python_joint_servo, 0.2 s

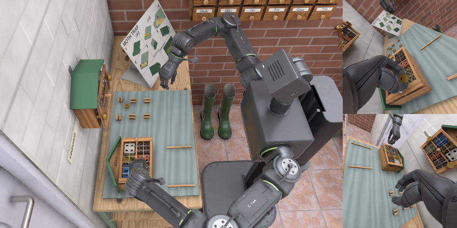R joints 123 80 -106 124 104 -64 0, 429 -251 1029, 0 0 -100, 71 70 0, 20, tips 13 23 105, 20 56 105, 5 56 106, -8 34 56, -18 33 50. L joints 101 44 -104 87 128 -57 -51, 545 130 946, -1 -3 -100, -13 99 -3, 19, tips 13 -23 104, 20 -54 105, 6 -55 105, -9 -35 47, -18 -35 43. Torso joints 646. Base. Camera 457 539 1953, -3 -56 -83, -100 4 1
right.servo_j([2.149, 1.393, -1.845, 2.159, 1.823, -1.113, -0.007])
right.gripper.move(0.020)
right.move_thumb(0.013, 0.023, 0.105)
right.move_index(0.020, 0.056, 0.105)
right.move_middle(0.005, 0.056, 0.106)
right.move_ring(-0.008, 0.034, 0.056)
right.move_little(-0.018, 0.033, 0.050)
left.servo_j([1.765, 0.768, -1.814, 1.516, 2.232, -1.003, -0.894])
left.gripper.move(0.019)
left.move_thumb(0.013, -0.023, 0.104)
left.move_index(0.020, -0.054, 0.105)
left.move_middle(0.006, -0.055, 0.105)
left.move_ring(-0.009, -0.035, 0.047)
left.move_little(-0.018, -0.035, 0.043)
torso.move(0.646)
base.move(0.000, 0.000, 0.000)

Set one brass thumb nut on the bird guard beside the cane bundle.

right.servo_j([2.150, 1.394, -1.844, 2.159, 1.825, -1.115, -0.007])
right.gripper.move(0.021)
right.move_index(0.020, 0.055, 0.105)
left.servo_j([1.704, 0.669, -1.783, 1.271, 2.326, -1.141, -1.152])
left.gripper.move(0.004)
left.move_thumb(0.015, -0.037, 0.100)
left.move_index(0.019, -0.047, 0.103)
left.move_middle(0.005, -0.049, 0.103)
left.move_ring(-0.009, -0.036, 0.047)
